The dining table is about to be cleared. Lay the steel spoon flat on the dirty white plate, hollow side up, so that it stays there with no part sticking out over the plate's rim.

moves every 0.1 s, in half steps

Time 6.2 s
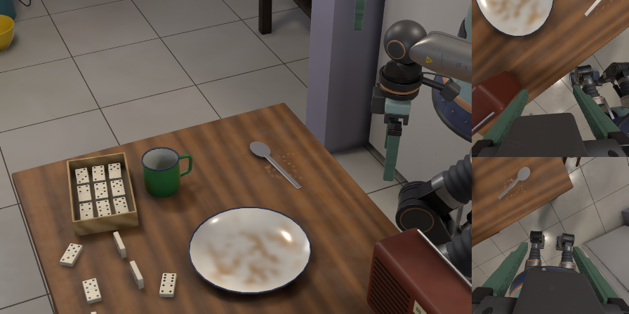C538 R560684601500600500518500598080e581638668 L563708510501600500518499598080e621648469

hold
hold
L494504500502502501500
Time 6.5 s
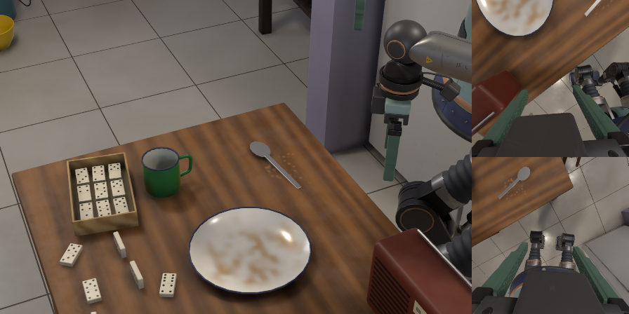C538 R560684601500600500518500598080e581638668 L563708510500600500518499598080e621648469

L487510502504504501500e492518494
L478516505507504501500e482532490
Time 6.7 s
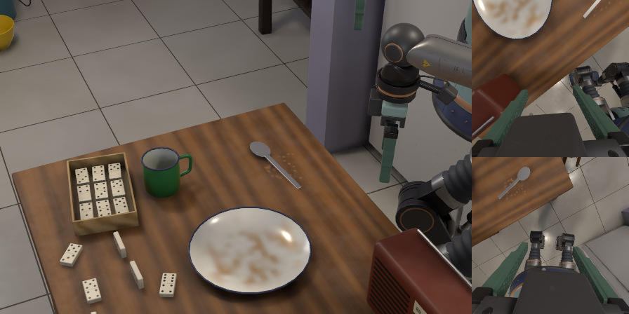C538 R560684601500600500518500598080e581638668 L561709511500600503520497598080e621650469

L469522508509506502500e475542489
L461528512510510506500e470548493
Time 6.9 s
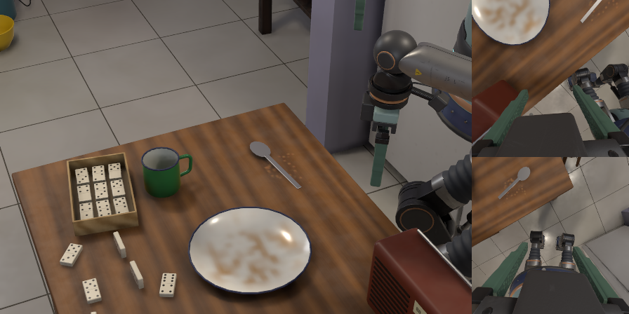C538 R560684601500600500518500598080e581638668 L557712512499600506523494597080e618655468

L456536518512512505500e464554493
L451542524512514505500e453564497
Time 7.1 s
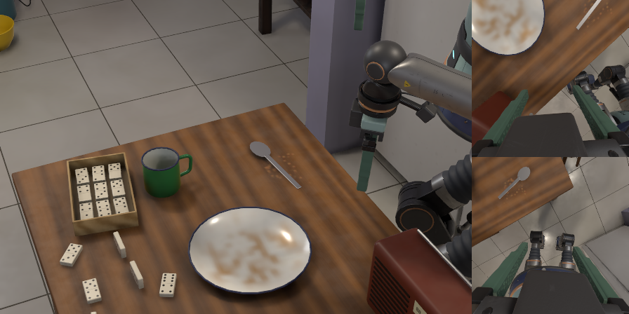C538 R560684601500600500518500598080e581639668 L552716514498599511527490596080e614660467

L446548533512516505500e448570503
L440552543512520505500e441574508
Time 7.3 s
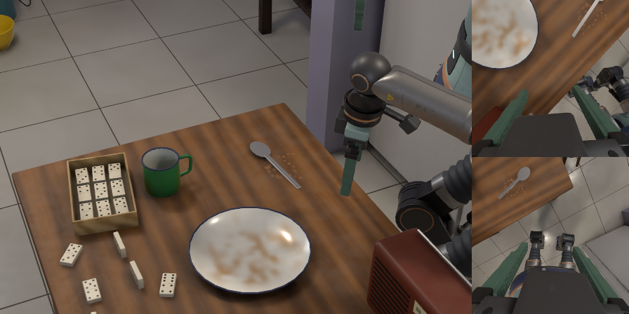C538 R560685601500600500518500598080e581638668 L546722518497599516534486593080e608668467

L440556552510522506500e433568517
L440556562508526506500e429566529
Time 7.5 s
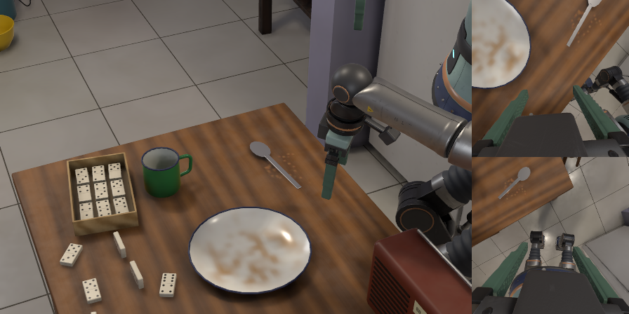C538 R560684601500600500518500598080e581638668 L542726522497598519540484590080e601676469

L439554572505528507500e424562538
L444552578502528507500e426556545
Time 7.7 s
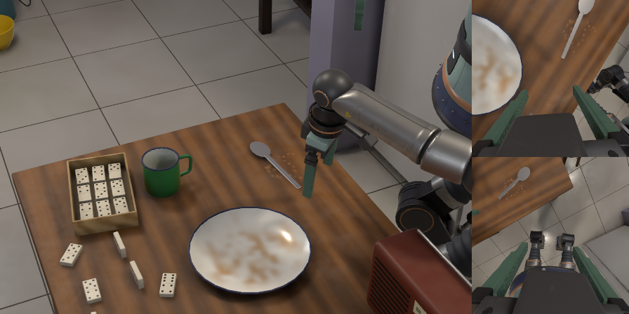C538 R560684601500600500518500598080e581638668 L533734532497598522552483584080e592683473

L450548584501530508500e428546551
L453542586498532509500e431540557
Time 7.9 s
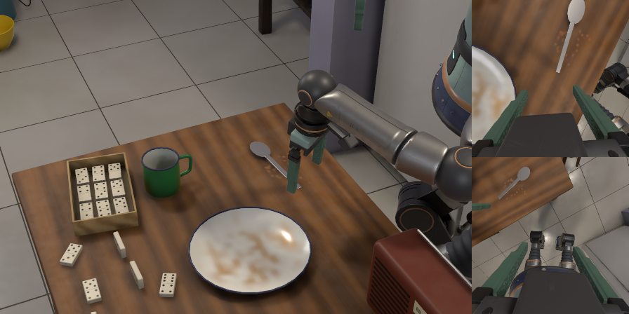C538 R560684601500600500518500598080e581639668 L528739541497598522562485577080e584688479

L459536586495532512500e436532561
L466530581494528510500e444522557
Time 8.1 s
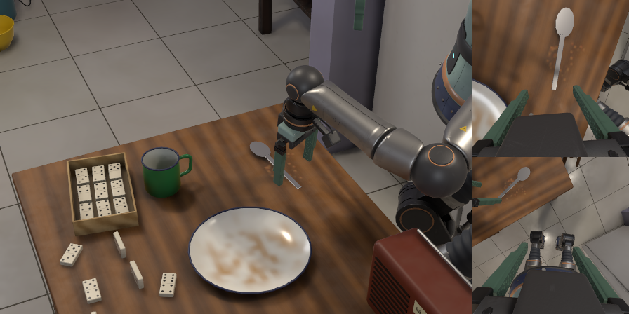C538 R560684601500600500518500598080e581638668 L524743550496598520572489569080e577692485

L471524575494526510500e451516555
L476518569494524510500e458512553
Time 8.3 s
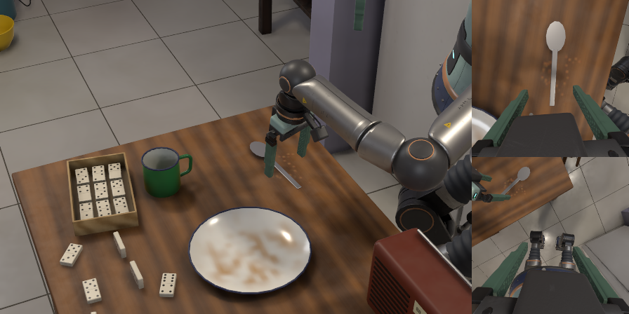C538 R560684601500600500518500598080e581639668 L521745558494598518578493562080e571694492

L482512555494520508500e468508544
L487508544494516508500e475504536
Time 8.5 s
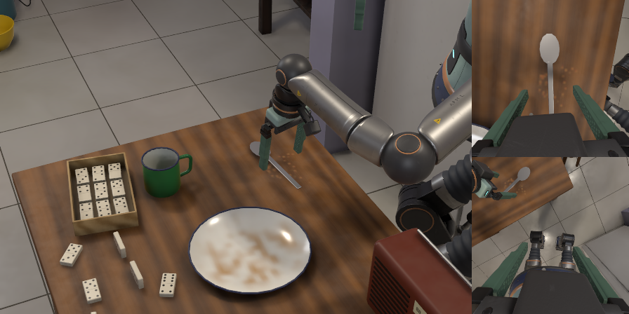C538 R560684601500600500518500598080e581638668 L519746564493598516583497556080e567695497

L491506532495512506500
L494504519
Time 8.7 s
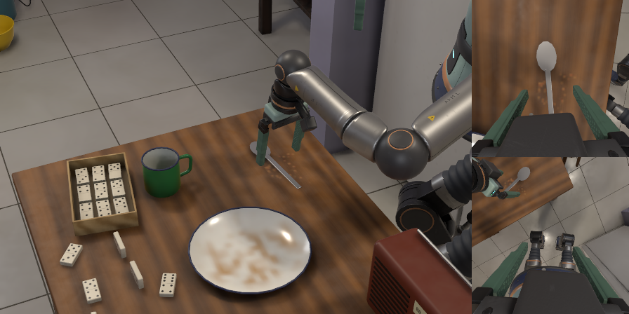C538 R560684601500600500518500598080e581638668 L518747567491599515585500553080e565695500

L499502507
hold
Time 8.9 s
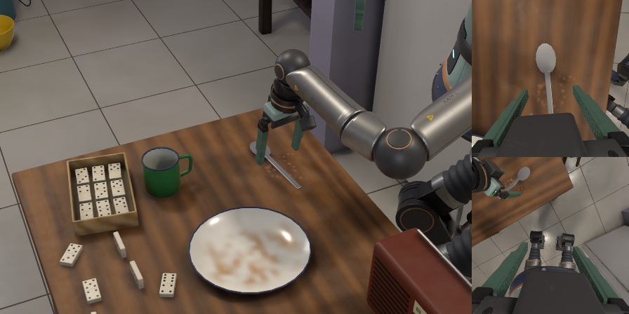C538 R560684601500600500518500598080e581638668 L518747568491599515585500553080e565695501

L500500500500502500500
hold
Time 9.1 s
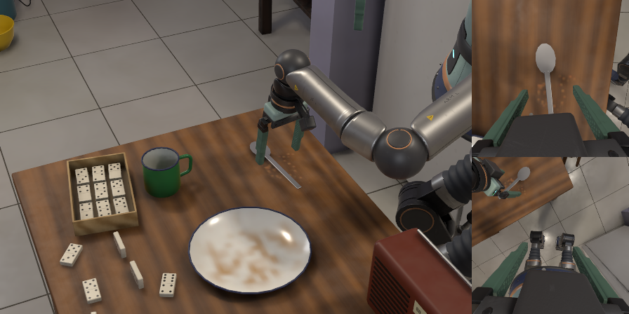C538 R560684601500600500518500598080e581638668 L518747568491599515585500552080e565695501

L500500500500500500460
L498504499500500500460
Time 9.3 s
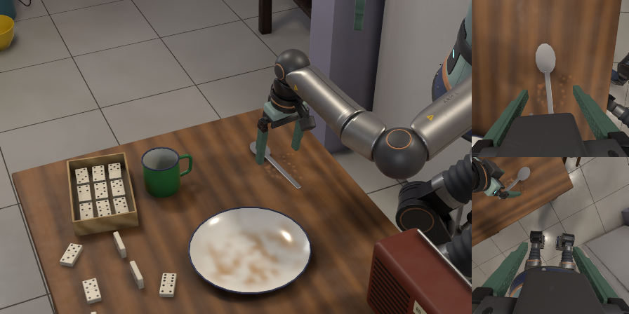C538 R560684601500600500518500598080e581638668 L518747568491599515585500552076e565695501

L497508497500500500460
L497510497500500500465
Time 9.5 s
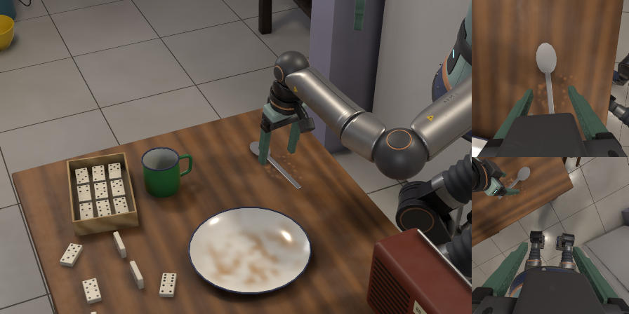C538 R560684601500600500518500598080e581638668 L518748567491599515585500552062e565696501

L498512499
L497512500
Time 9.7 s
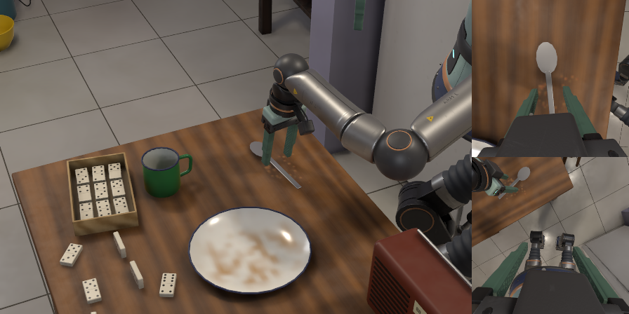C538 R560684601500600500518500598080e581638668 L517750567491599515585500552040e565696501

L497510500
L500510500
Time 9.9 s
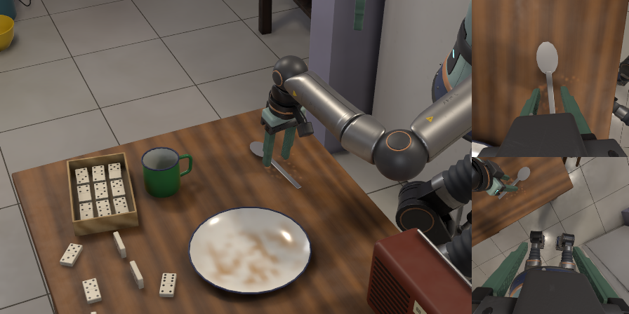C538 R560684601500600500518500598080e581638668 L517751567491599515585500552036e565697501

L500512500
L500512500
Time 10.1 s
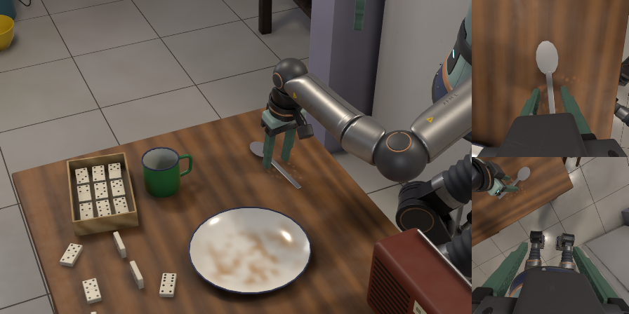C538 R560684601500600500518500598080e581638668 L517752567491599515585500552036e565697501

L500512500
L500510500
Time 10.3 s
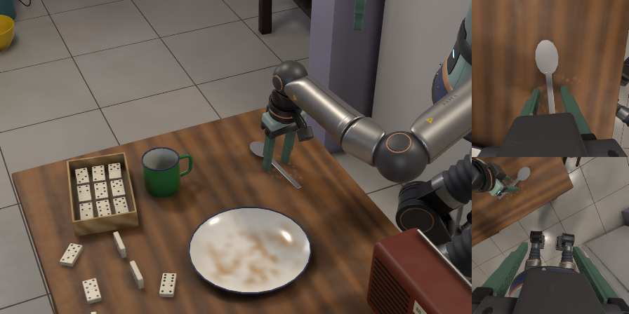C538 R560684601500600500518500598080e581638668 L517753567491599515586500552036e565698501

L500510500
L500510500
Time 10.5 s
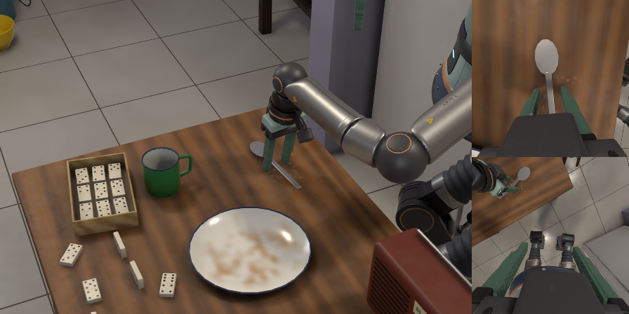C538 R560684601500600500518500598080e581638668 L517754567491599515586500552036e565698501

L500500500
hold
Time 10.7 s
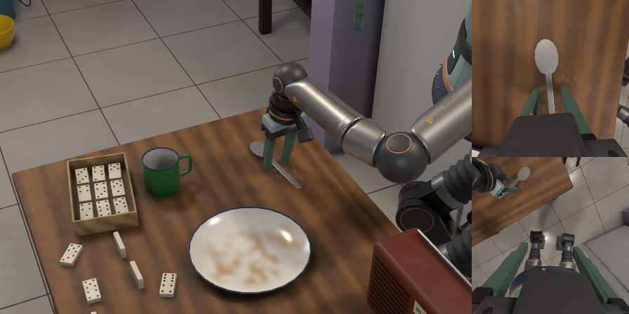C538 R560684601500600500518500598080e581638668 L517754567491599515586500552036e566698501

hold
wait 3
L500500500502500501464
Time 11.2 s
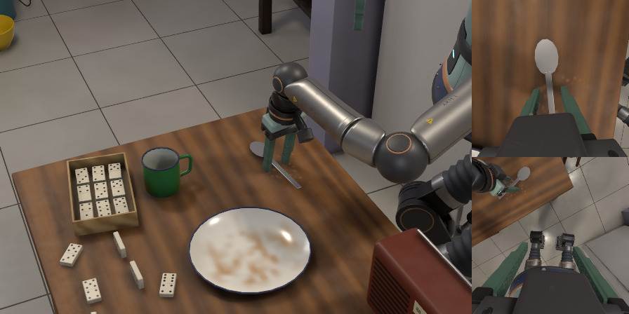C538 R560684601500600500518500598080e581638668 L517754567491599515586500552036e566698501

hold
hold
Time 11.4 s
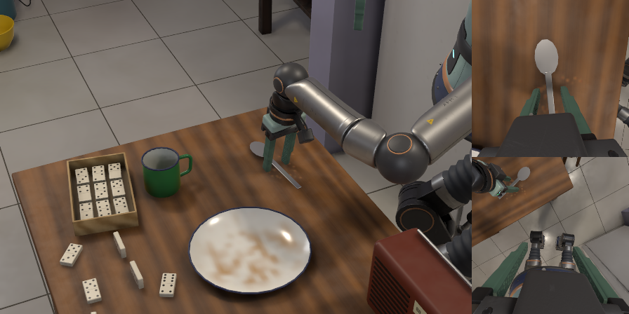C538 R560684601500600500518500598080e581638668 L517754567491598515586500552036e566698501

hold
hold
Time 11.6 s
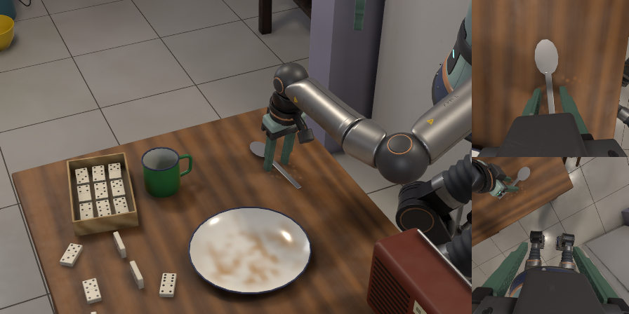C538 R560684601500600500518500598080e581638668 L517754567491598515586500552028e566698501

hold
hold
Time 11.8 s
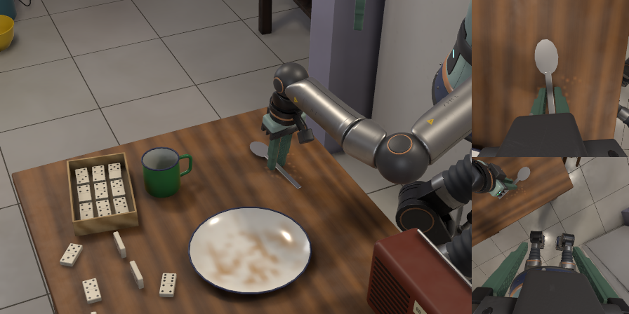C538 R560684601500600500518500598080e581638668 L517754567491598515586500552014e566698501

hold
hold
hold
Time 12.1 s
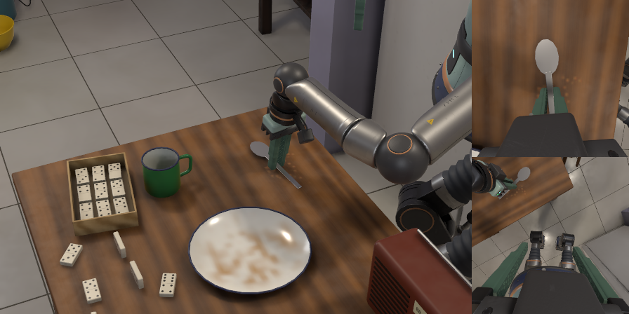C538 R560684601500600500518500598080e581638668 L517754567491598515586500552010e566698501

L498486496
L496470486
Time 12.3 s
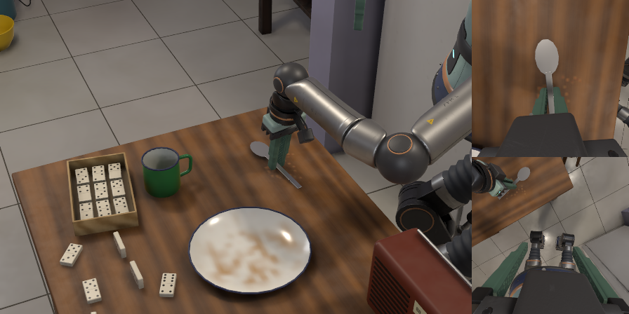C538 R560684601500600500518500598080e581638668 L517753567491598515585500552010e566698501

L493456465498500499500
L491450443
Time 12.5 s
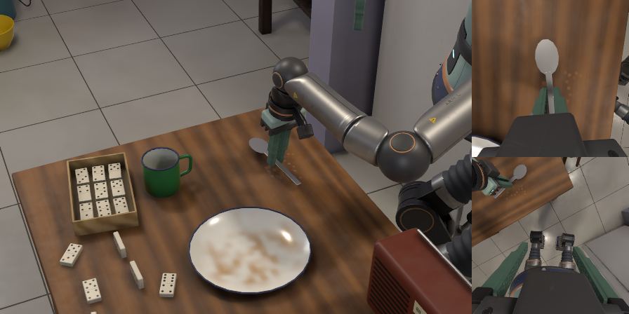C538 R560684601500600500518500598080e581638668 L516748563491599515585500552010e566695499

L485454425497502497500
L483462412
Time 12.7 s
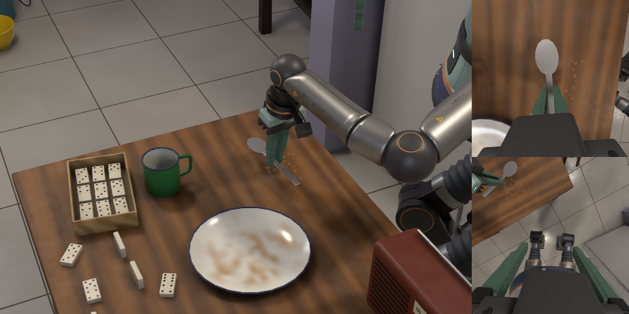C538 R560684601500600500518500598080e581638668 L515743555492599514586500551010e568692495

L481470405496500499500
L481480405494500498500
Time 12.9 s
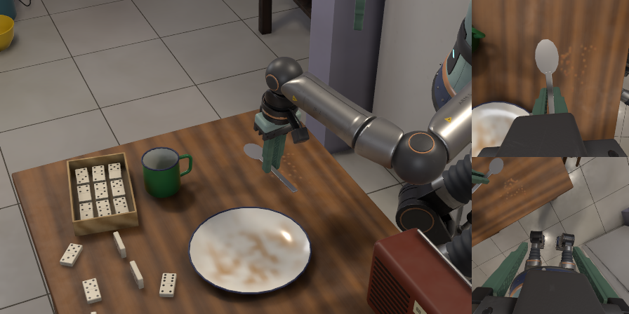C538 R560684601500600500518500598080e581638668 L513740545492599513586500551010e571690491

L480486402
L480494402497500497500
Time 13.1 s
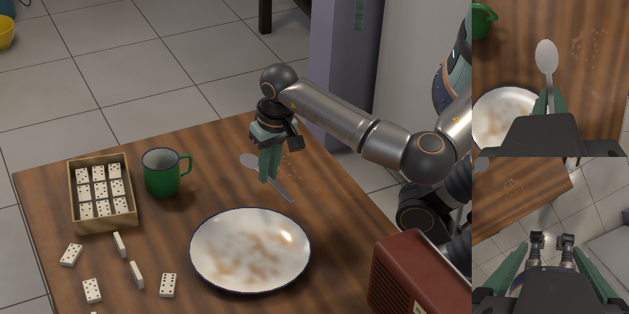C538 R560684601500600500518500598080e581638668 L511738535493599511586500551010e573688488

L480500402
L479504404496498499500
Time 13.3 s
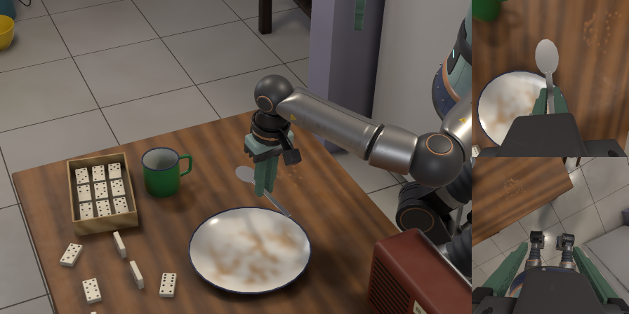C538 R560684601500600500518500598080e581638668 L509738527494599511586500551010e575687485

L479514404
L481520408497500500500
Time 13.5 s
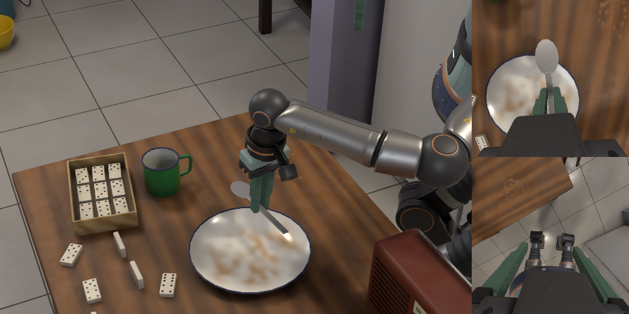C538 R560684601500600500518500598080e581638668 L507739516494599509586500552010e577686484

L485526425e502494494
L488530440
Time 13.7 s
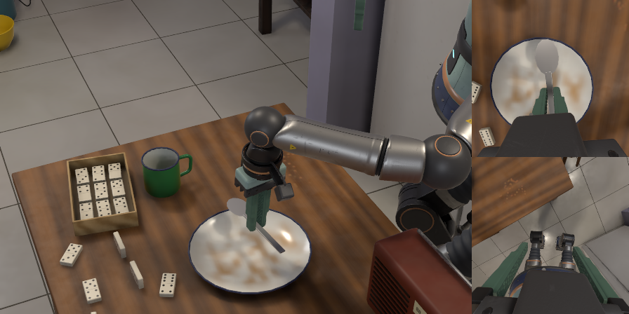C538 R560684601500600500518500598080e581638668 L505742505495599509586500551010e577686483

L491526461
L496522481
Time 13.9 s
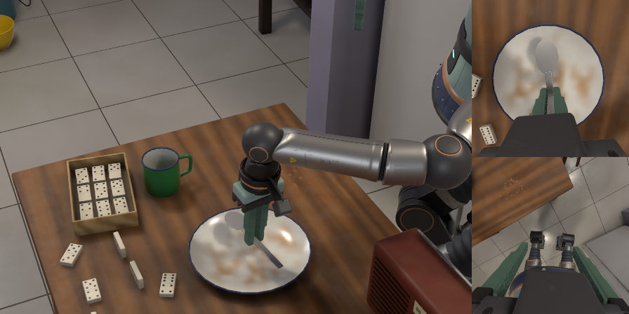C538 R560684601500600500518500598080e581638668 L504745500494599509586500552010e577686483

L498510493
L501504498498500499500
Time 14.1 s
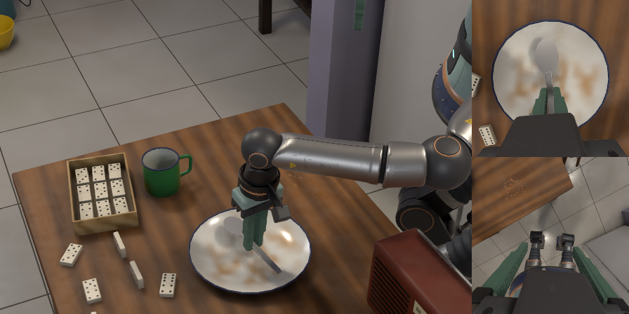C538 R560684601500600500518500598080e581638668 L503746499494599509586500552010e577687483

L500500500
hold
